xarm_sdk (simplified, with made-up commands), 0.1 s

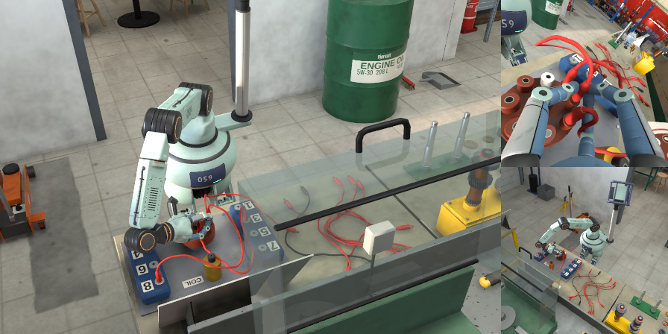R 413 -115 134, -33 89 -31, 94 35 1, 10, tips 0 -18 147, 11 8 145, -1 8 141. Base. Camera 1617 -423 1280, -74 29 -60, 38 92 -3
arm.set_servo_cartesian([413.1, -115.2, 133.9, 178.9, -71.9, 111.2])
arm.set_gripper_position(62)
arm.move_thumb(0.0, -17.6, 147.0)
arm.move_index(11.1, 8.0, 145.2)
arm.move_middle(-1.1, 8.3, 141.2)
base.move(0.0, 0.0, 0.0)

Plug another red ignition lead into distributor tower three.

arm.set_servo_cartesian([413.0, -113.0, 130.9, 179.9, -71.7, 110.0])
arm.set_gripper_position(0)
arm.move_thumb(0.0, -2.2, 139.6)
arm.move_index(-3.2, -2.2, 136.6)
arm.move_middle(0.6, -0.7, 137.4)
